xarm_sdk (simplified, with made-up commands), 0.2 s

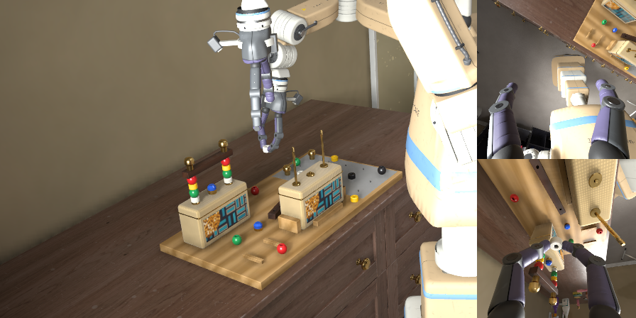R 461 -270 221, 21 17 -96, -65 76 -1, 15, tips 0 -17 145, 0 15 145. L 375 164 474, 0 0 -100, 0 -100 0, 126, tips 0 75 146, 0 -74 147. Base. Camera 158 1274 858, 22 -89 -39, -97 -19 -12
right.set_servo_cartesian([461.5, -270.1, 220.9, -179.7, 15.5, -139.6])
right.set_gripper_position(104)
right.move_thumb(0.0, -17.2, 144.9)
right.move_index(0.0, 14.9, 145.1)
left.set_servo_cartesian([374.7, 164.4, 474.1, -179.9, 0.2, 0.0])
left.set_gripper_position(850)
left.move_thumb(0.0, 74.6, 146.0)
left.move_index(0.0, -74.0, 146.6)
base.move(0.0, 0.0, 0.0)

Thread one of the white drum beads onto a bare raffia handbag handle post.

right.set_servo_cartesian([432.2, -246.2, 255.2, -179.9, 15.0, -140.2])
right.set_gripper_position(5)
right.move_thumb(0.0, -2.7, 139.1)
right.move_index(0.0, -4.8, 136.2)
left.set_servo_cartesian([374.5, 164.4, 474.3, -179.9, 0.0, 0.0])
base.move(0.1, 0.1, 0.0)
